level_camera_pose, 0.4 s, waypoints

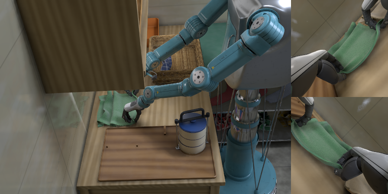R -155 1206 1525, -5 100 -1, -99 -5 -12, 3, tips 16 42 121, 21 59 124, 4 60 124. L -153 1205 1315, -5 100 1, 99 5 -16, 13, tips 15 -34 124, 21 -61 125, 4 -62 125. Base. Camera 1221, -5 63 78, 100 7 0
R461802631495600499401495488003t500500500i500500500m500500500 L462801579495600501599505484013t500500500i500500500m500500500 B500500500

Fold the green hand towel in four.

R461802631495600499401495488000t501517493i499487495m500493498 L462802579495600501599505484000t502473489i500516494m500508497
